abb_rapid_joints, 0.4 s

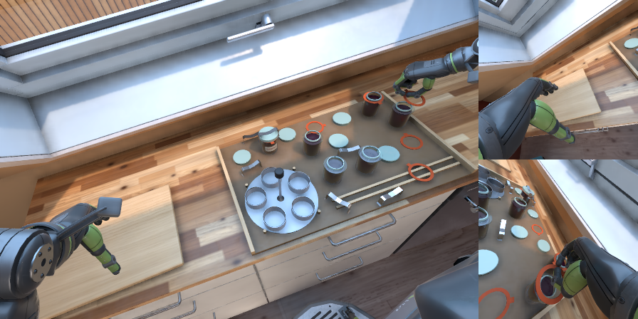R joints -34 101 27 62 145 -61 -67, 473 -579 148, 19 9 -98, 84 50 21, 0, tips 18 35 106, 20 52 107, 7 44 66, -10 41 60, -21 41 54. L joints 107 66 -67 103 83 -96 35, 463 335 307, 0 0 -100, -100 0 0, 96, tips 15 12 123, 21 -106 124, 4 -106 125, -13 -107 122, -28 -104 102. Torso joints 434. Base. Camera 149 156 720, 60 -23 -77, -53 -84 -16
T_ROB_R: MoveAbsJ [-34.3,100.6,27.3,61.7,145.1,-61.0,-67.1], vmax, fine, tool0;
T_ROB_R: g_MoveTo 0.0;
T_ROB_R: Set_thumb [17.6,34.7,106.4];
T_ROB_R: Set_index [19.9,51.9,107.2];
T_ROB_R: Set_middle [6.8,44.5,66.2];
T_ROB_R: Set_ring [-9.5,41.2,59.7];
T_ROB_R: Set_little [-21.3,40.5,53.6];
T_ROB_L: MoveAbsJ [106.5,66.4,-66.6,103.5,83.2,-96.3,35.1], vmax, fine, tool0;
T_ROB_L: g_MoveTo 96.0;
T_ROB_L: Set_thumb [15.1,12.0,123.1];
T_ROB_L: Set_index [21.1,-105.6,124.2];
T_ROB_L: Set_middle [4.0,-106.2,125.3];
T_ROB_L: Set_ring [-12.5,-106.9,121.5];
T_ROB_L: Set_little [-28.1,-104.4,102.2];
Set_torso [433.7];
Set_base [0.0,0.0,0.0];

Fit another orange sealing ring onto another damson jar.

T_ROB_R: MoveAbsJ [-46.4,104.8,29.8,55.8,155.0,-59.6,-74.0], vmax, fine, tool0;
T_ROB_R: Set_thumb [18.2,37.9,105.0];
T_ROB_R: Set_index [20.1,49.6,106.0];
T_ROB_R: Set_middle [6.8,44.5,66.1];
T_ROB_R: Set_ring [-9.7,41.2,59.9];
T_ROB_R: Set_little [-21.3,40.7,54.0];
T_ROB_L: Set_thumb [15.0,12.0,123.1];
Set_base [0.1,0.1,0.0];
